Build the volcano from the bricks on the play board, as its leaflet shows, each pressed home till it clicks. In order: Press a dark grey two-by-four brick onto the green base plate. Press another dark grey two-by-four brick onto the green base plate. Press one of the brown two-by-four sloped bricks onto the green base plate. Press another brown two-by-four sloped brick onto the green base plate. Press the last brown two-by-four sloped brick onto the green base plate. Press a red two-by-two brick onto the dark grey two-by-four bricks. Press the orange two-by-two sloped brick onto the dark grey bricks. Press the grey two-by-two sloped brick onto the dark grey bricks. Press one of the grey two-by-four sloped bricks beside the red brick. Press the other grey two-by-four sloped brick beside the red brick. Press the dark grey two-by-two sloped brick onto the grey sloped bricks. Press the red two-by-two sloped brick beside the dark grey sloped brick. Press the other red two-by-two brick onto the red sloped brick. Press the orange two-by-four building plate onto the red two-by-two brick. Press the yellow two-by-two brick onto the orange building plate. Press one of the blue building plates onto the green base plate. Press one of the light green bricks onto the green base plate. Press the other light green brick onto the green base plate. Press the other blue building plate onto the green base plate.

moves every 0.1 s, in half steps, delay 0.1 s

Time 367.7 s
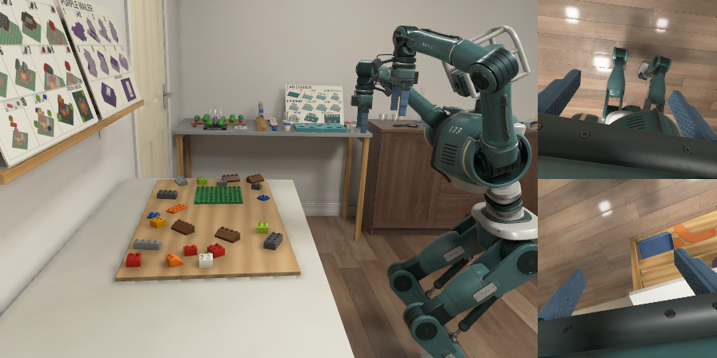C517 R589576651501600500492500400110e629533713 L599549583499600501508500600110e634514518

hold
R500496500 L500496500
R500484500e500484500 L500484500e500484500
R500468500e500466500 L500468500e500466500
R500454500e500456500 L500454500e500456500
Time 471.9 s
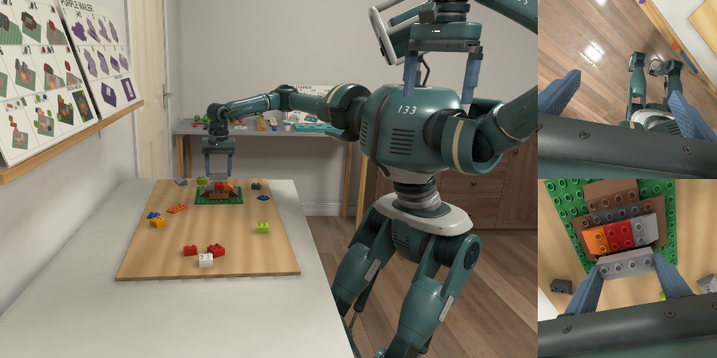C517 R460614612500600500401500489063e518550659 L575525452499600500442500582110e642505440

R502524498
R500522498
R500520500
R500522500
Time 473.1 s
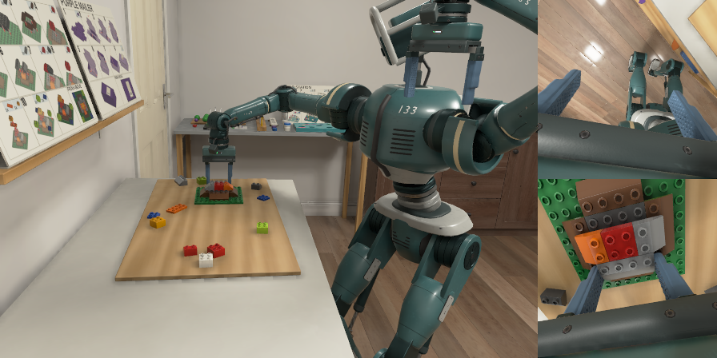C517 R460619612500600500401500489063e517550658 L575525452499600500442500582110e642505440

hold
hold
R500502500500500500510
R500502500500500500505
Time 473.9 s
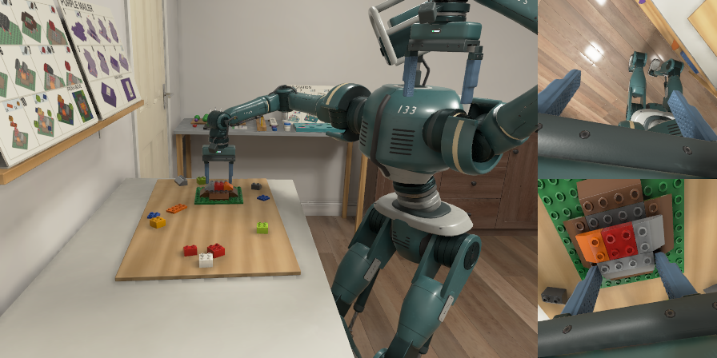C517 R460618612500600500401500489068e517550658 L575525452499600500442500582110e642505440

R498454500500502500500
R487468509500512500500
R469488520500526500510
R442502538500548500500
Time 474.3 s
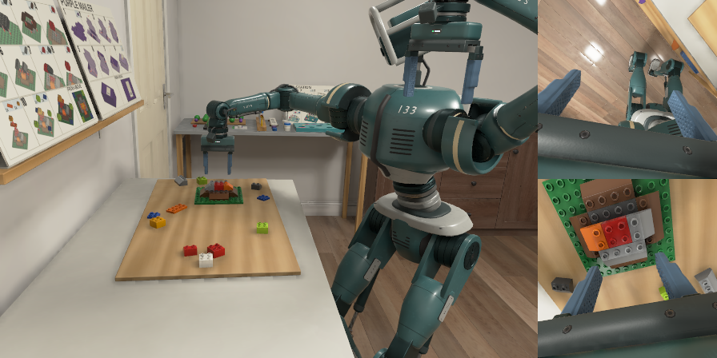C517 R458610613500600500400500495068e518550659 L575525452499600500442500582110e642505440

R417510555500570500500
R401518566500586500500
R393526569500592500500
R401528566500586502500e438518445
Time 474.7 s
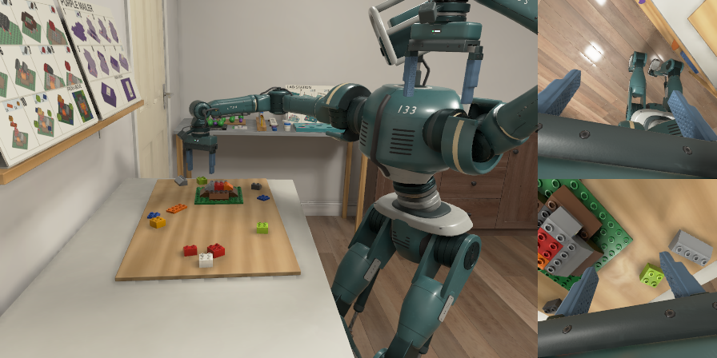C517 R437613627501600499416501554078e507554651 L575525452499600500442500582110e642505440

R415528557502574502500e442512440
R433522543502558502500
R449516532502542502500
R471510520502524502500
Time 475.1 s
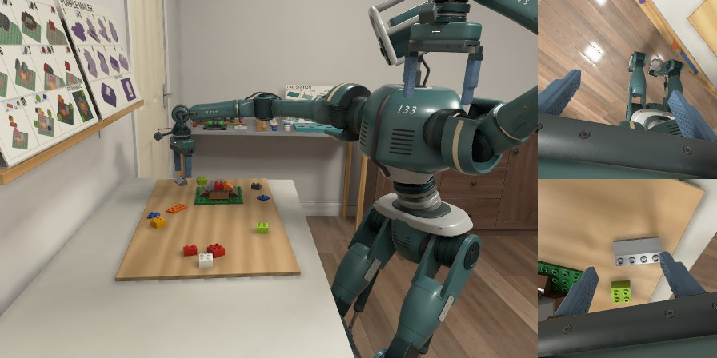C517 R423618635501600499445501583078e498556641 L575525452499600500442500582110e642505440

hold
R496500501500502502500
R498500500
hold
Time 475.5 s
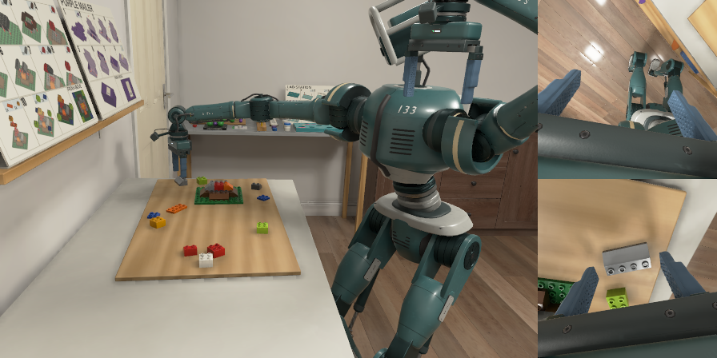C517 R421619637500600500451501587078e495557636 L575525452499600500442500582110e642505440

hold
R502506502
R506516501502500502495
R506524501
R504530499
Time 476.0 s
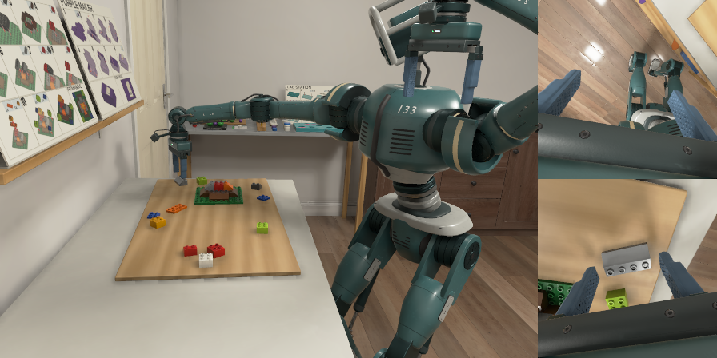C517 R421620637500600500451500587072e496557637 L575525452499600500442500582110e642505440

R500526500
R500516500500502500477
R500506500
R500502500500500500500
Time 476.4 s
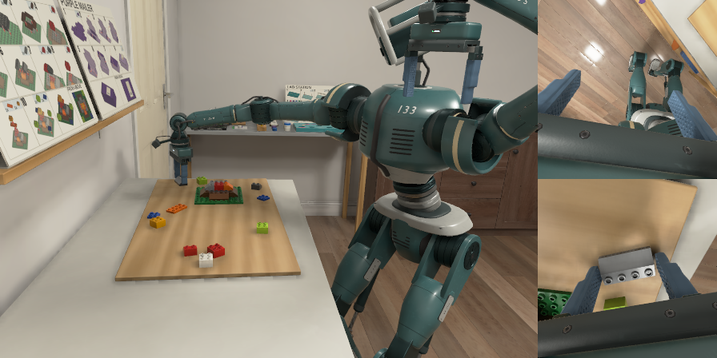C517 R422625637500600501452499588064e496559637 L575525452499600500442500582110e642505440

hold
hold
R505492493500494500500
R517474482500486500500
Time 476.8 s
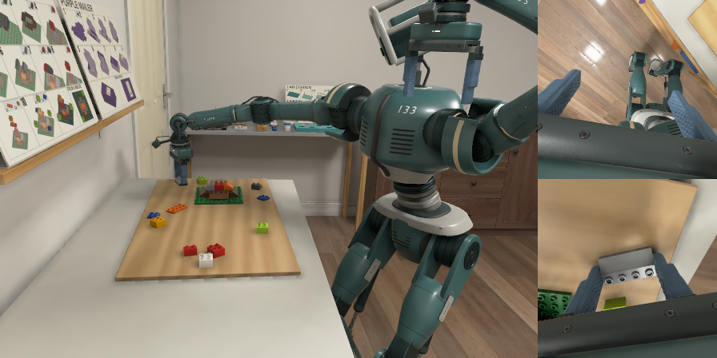C517 R422625637500600501450499587063e496558637 L575525452499600500442500582110e642505440

R536452463500470500500
R556432442500454498500
R571432425500442498500
R581446415500432498500
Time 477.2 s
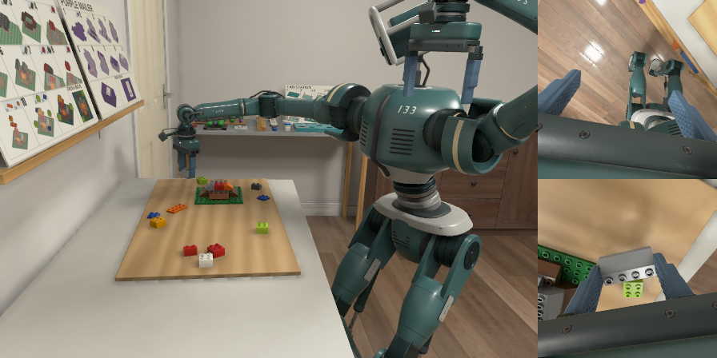C517 R431614628499600501430498572063e502555645 L575525452499600500442500582110e642505440

R588466408499426496500
R590486407499426496500
R587500412499428496500
R580510417497432496500
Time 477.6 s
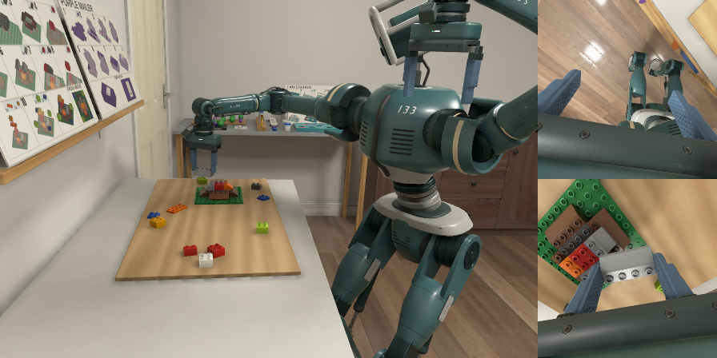C517 R450608609499600502404498526062e509552652 L575525452499600500442500582110e642505440

R566516432498446498500
R546522454500464498500
R526520475500478498500
hold
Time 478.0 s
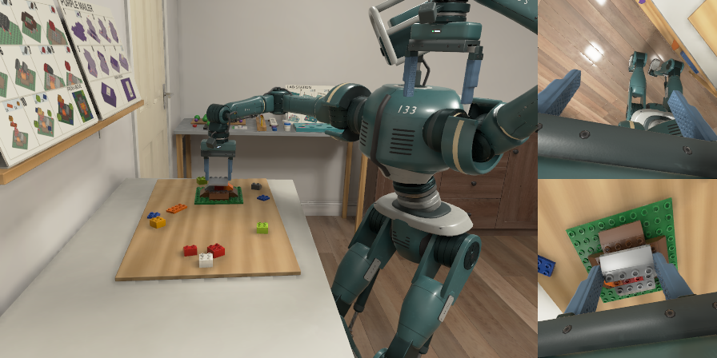C517 R462611597499600501400500491062e510552653 L575525452499600500442500582110e642505440

R502502498
hold
hold
R498514500498500498500
R496524501496500499500
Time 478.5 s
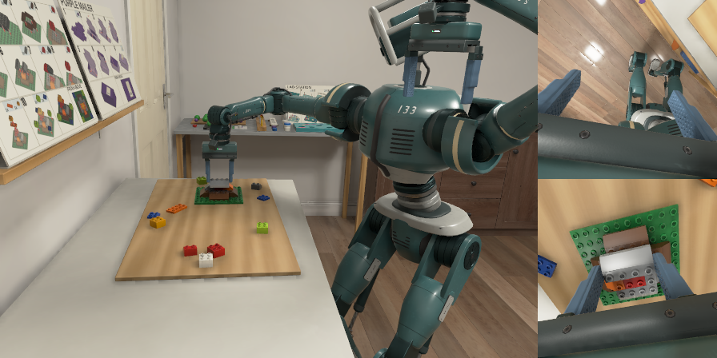C517 R462612596500600500401500489062e510552653 L575525452499600500442500582110e642505440

R496524501
R498518502
R500518500
R502520500
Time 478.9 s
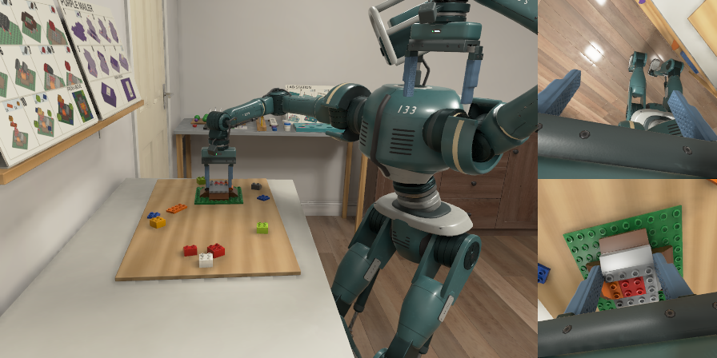C517 R462617596500600499401500489062e510553653 L575525452499600500442500582110e642505440

R502528500
R502536500500500498500
R502532500
hold
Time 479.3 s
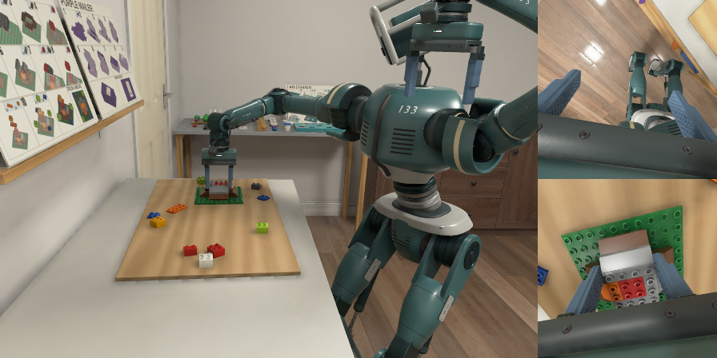C517 R462618596499600499401499489063e510553653 L576525452499600500442499582110e642505440

R502518500
R502506500
R502504500
hold
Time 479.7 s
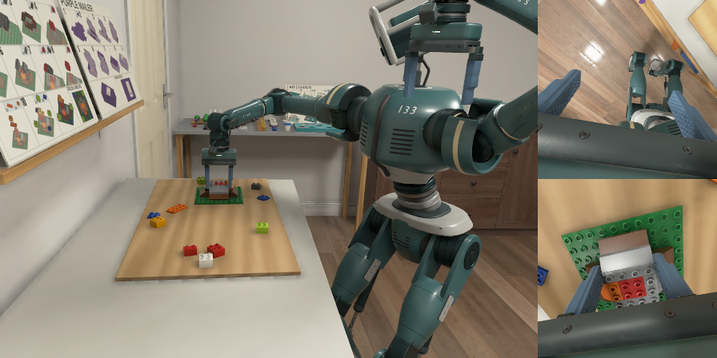C517 R462618596499600499401499489062e510553653 L575525452499600500442500582110e642505440

hold
hold
R500500500500500500500
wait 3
R500500500500500500510
R500500500500500500508
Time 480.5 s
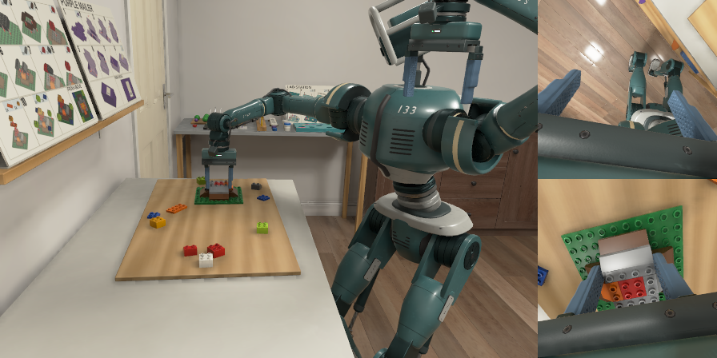C517 R462618596499600499401499489062e510553653 L575525452499600500442500582110e642505440

hold
hold
hold
R500492500500500498500
R500480500
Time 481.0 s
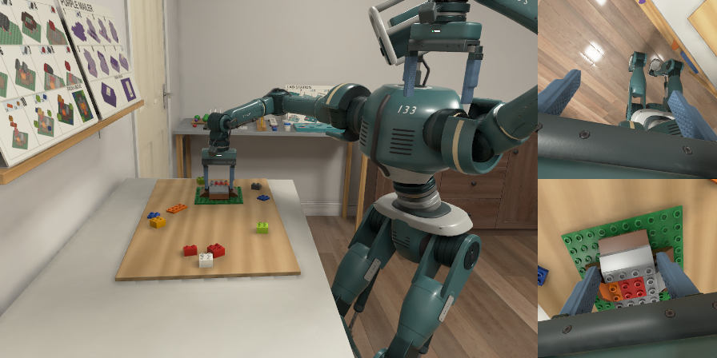C517 R462618596500600499401499489070e510553653 L575525452499600500442500582110e642505440

R500466498500500498500
R502460500
R508472509500504500500
R518488521500508500475
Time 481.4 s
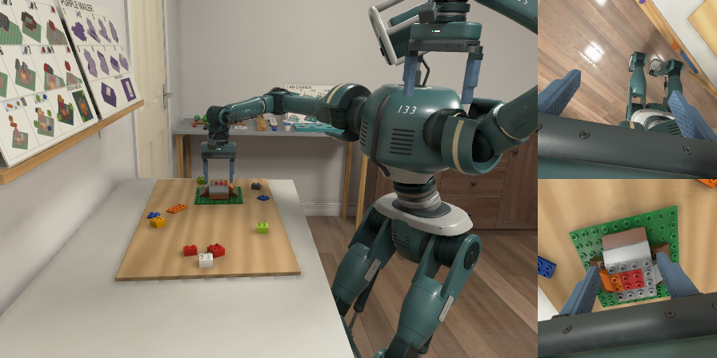C517 R462611596501600498401500489070e511552654 L575525452499600500442500582110e642505440

R539496541502514500500
R559498564502520500500
R574502579502526500500
R582508586500530498500e610472552
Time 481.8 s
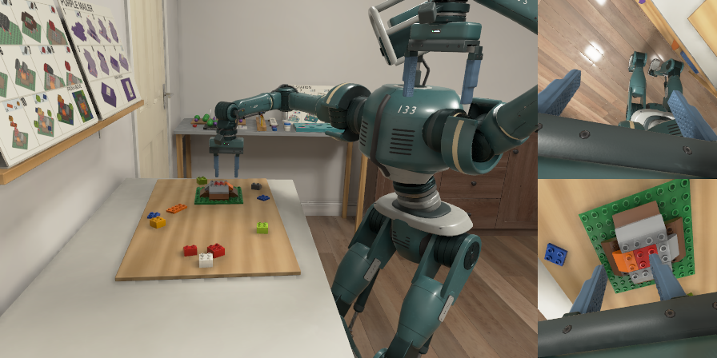C517 R470610604500600499400500499049e520549660 L575525452499600500442500582110e642505440

R581520584500530498500
R576536579502528498500
R556538558502520498500
R535528536500512500500
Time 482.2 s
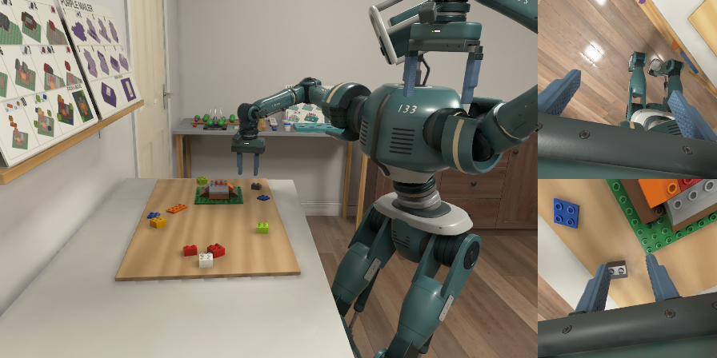C517 R487614622501600500402501521045e542542669 L575525452499600500442500582110e642505440

R518516519500506500500
R505506507
R500502502
hold
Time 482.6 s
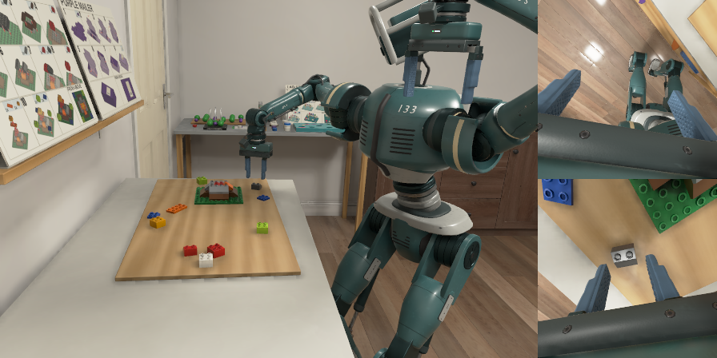C517 R492618627501600499404501527045e548540670 L575525452499600500442500582110e642505440

hold
R504510499502502502500
R508524500502502502495
R506532501
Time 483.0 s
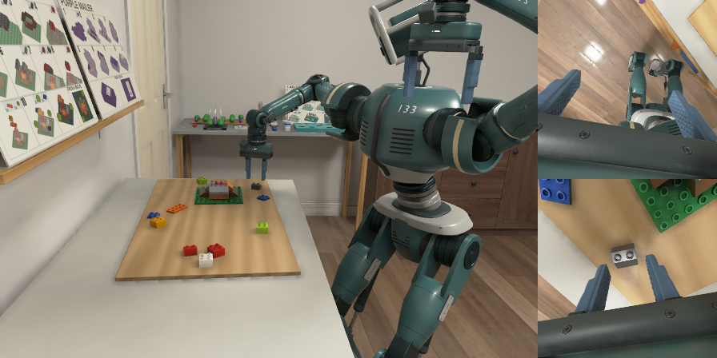C517 R492620627501600500404500528045e548540670 L575525452499600500442500582110e642505440

R502532502e492506500
R500524500e494508499
R500512500500500500477
R500504500
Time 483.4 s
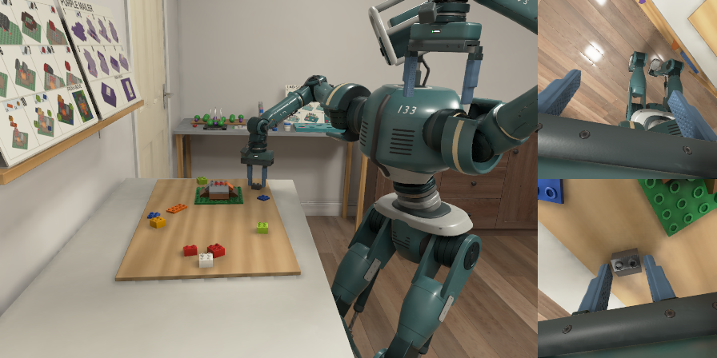C517 R493626628501600501404500528036e547541669 L575525452499600500442500582110e642505440

hold
hold
R500500500
R491486494500496500500
R479466486500492500500
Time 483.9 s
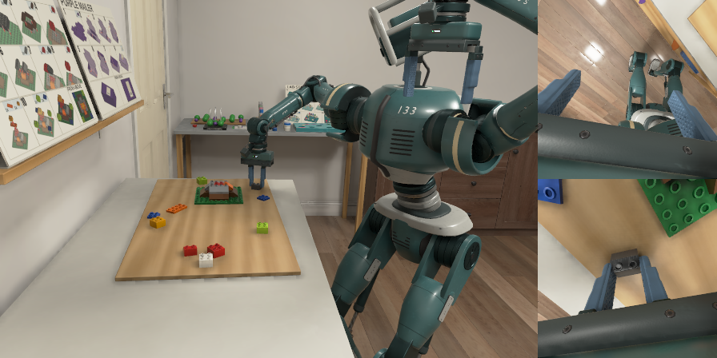C517 R493626628501600501404500528030e547541669 L575525452499600500442500582110e642505440

R456440474500486500500
R434424462500480500500
R419430450500474500500
R412452444500470500500
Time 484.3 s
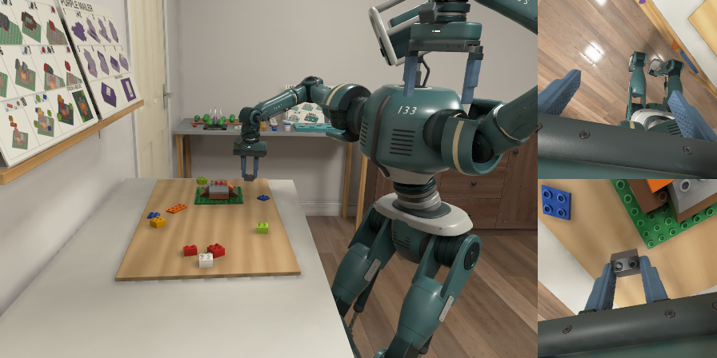C517 R484614622500600501402500518030e540543668 L575525452499600500442500582110e642505440

R412480446500470500500
R419502450500472500500
R440512463500478502500
R461514477500486502500
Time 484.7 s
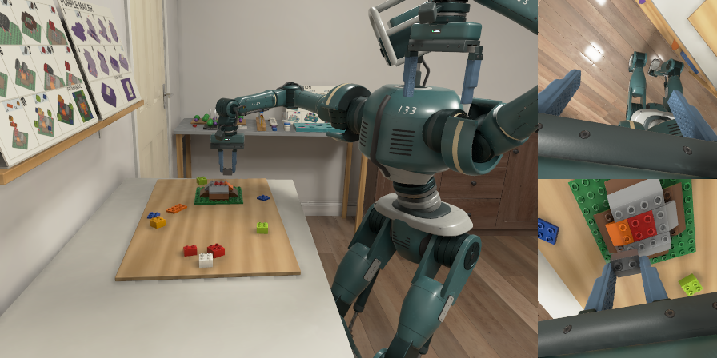C517 R466608611501600500400501496030e521548661 L575525452499600500442500582110e642505440

R480510490500494502500
hold
hold
hold
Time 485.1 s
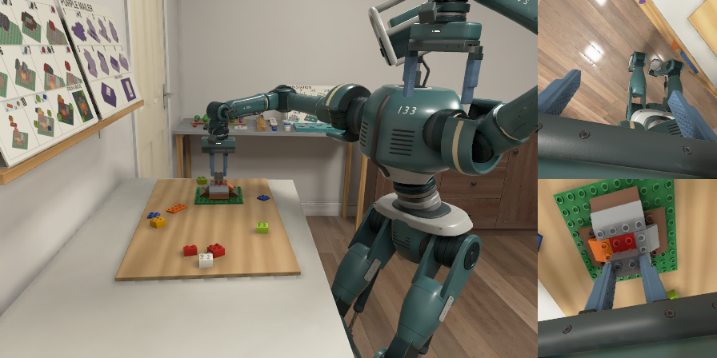C517 R460610608500600501401500490030e516550657 L575525452499600500442500582110e642505440

hold
R500508502
R500514502498498500500
R500516502
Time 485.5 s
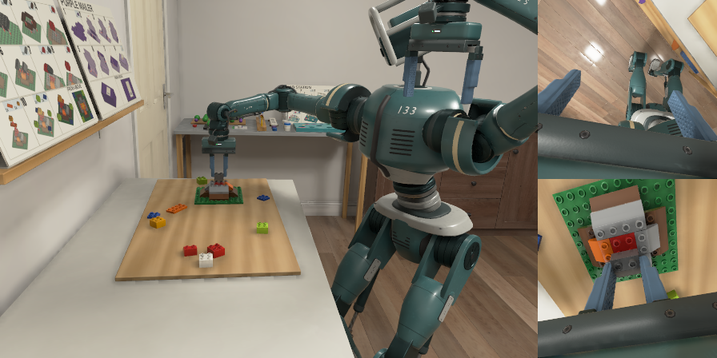C517 R461611608500600501401500489030e516550657 L575525452499600500442500582110e642505440

R502516502
R500516500
R500520500
R500528500
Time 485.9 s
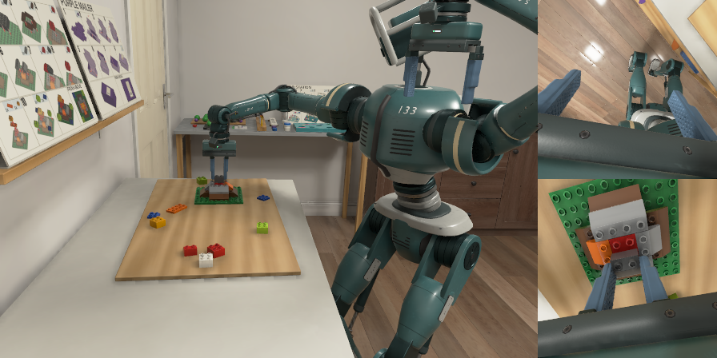C517 R461613608499600500401499489030e516550658 L576525452499600500442500582110e642505440

R500534500
R500536500
R500534500
R500524500
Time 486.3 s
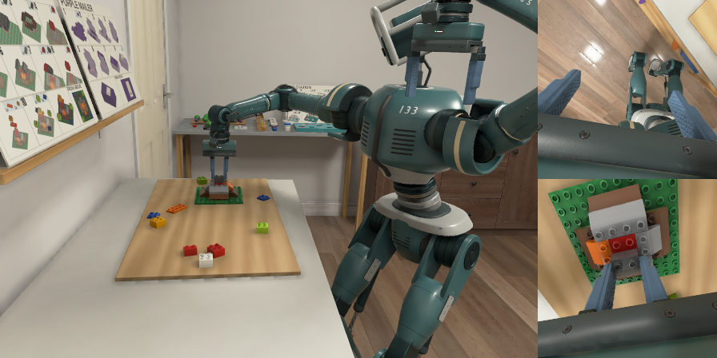C517 R461613608499600500401499489030e516550658 L576525452499600500442499582110e642505440

R500516500
R500512500500500498500
hold
hold
hold
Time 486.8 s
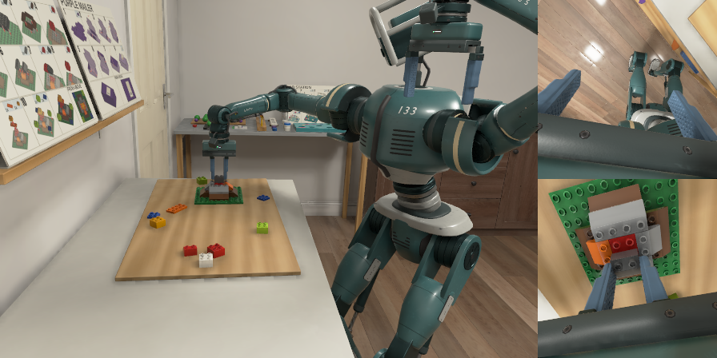C517 R461613608500600500401500489030e516550658 L575525452499600500442500582110e642506440

R500498500500500498500
R500486498
R498486498500500498500
R500498500
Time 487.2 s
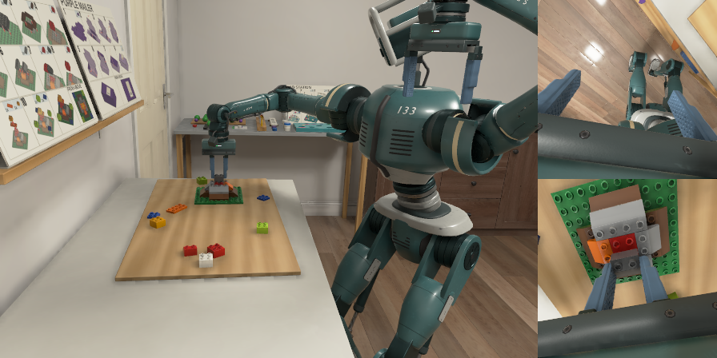C517 R461612608500600500401500489030e516550658 L575525452499600500442500582110e642506440

R500510500
R500516500
R500518500
R500520500
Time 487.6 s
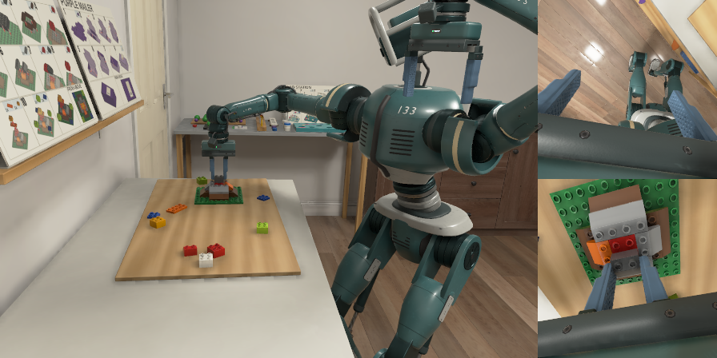C517 R461614608501600500401501489030e516550657 L575525452499600500442500582110e642505440

R500524500
R500526500
R500528500
R500526500
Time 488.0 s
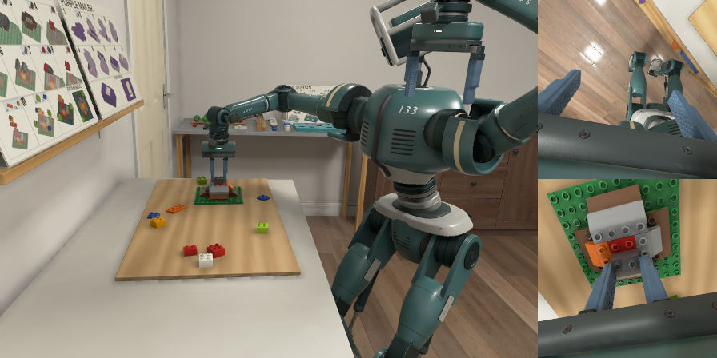C517 R461614608500600500401500489030e515550657 L576525452499600500442499582110e642505440

R500516500
R500508500
R500506500
R500504500
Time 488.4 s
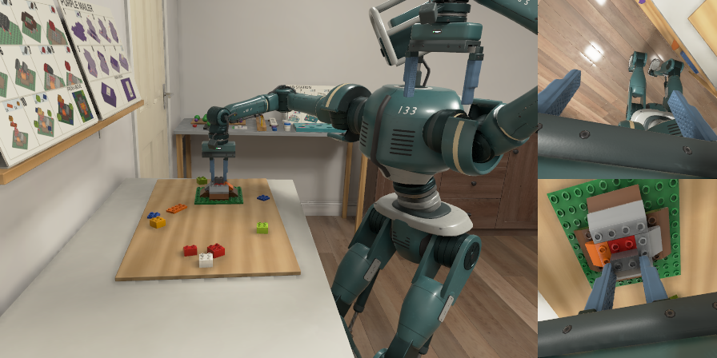C517 R461614608500600500401500489030e516550657 L575525452499600500442500582110e642506440

hold
hold
R500500500500500500500
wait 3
R500500500500500500510
R500500500500500500506
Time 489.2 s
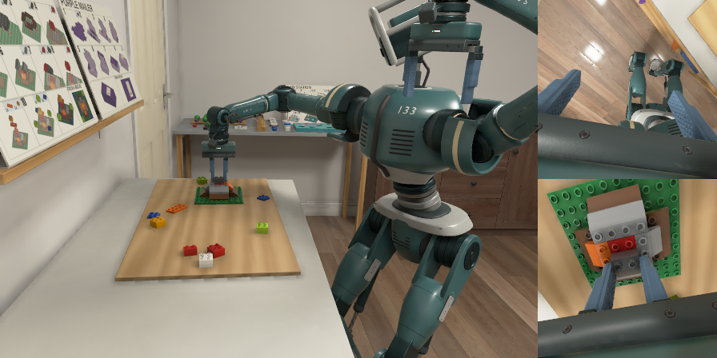C517 R461614608500600500401500489030e516550657 L575525452499600500442500582110e642505440

hold
hold
R500496500
R500486500
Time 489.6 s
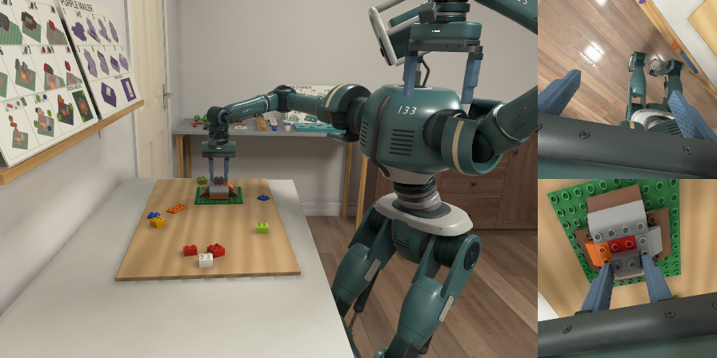C517 R461614608500600500401501489036e516550657 L575525452499600500442500582110e642505440

R500470498
R499456494
R499456482500500498500
R497472454500498498500
